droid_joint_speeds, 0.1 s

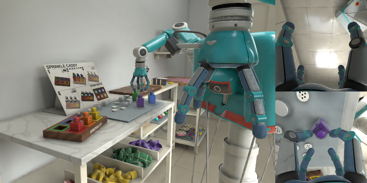R joints 54 124 -73 123 106 -63 -77, 265 -536 123, -1 1 -100, 2 100 1, 49, tips 0 -31 123, 31 0 123, 0 32 123, -32 0 123. L joints 59 79 -29 113 -80 111 -41, 393 372 240, 0 0 -100, 0 -100 0, 126, tips 0 73 123, 73 0 123, 0 -73 123, -73 0 123. Torso joints 404. Base. Camera 609 647 335, -26 -95 -18, -96 27 1

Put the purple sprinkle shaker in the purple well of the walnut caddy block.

[-0.12, -0.10, -0.11, 0.02, -0.16, 0.22, 0.08, 0.60, 0.000, -0.023, 0.000, 0.013, 0.000, 0.000, 0.000, 0.014, 0.000, -0.009, 0.000, 0.000, 0.00, 0.00, 0.00, 0.00, 0.00, 0.00, 0.00, 0.00, 0.000, 0.000, 0.000, 0.000, 0.000, 0.000, 0.000, 0.000, 0.000, 0.000, 0.000, 0.000, 0.000, 0.000, 0.000, 0.00]
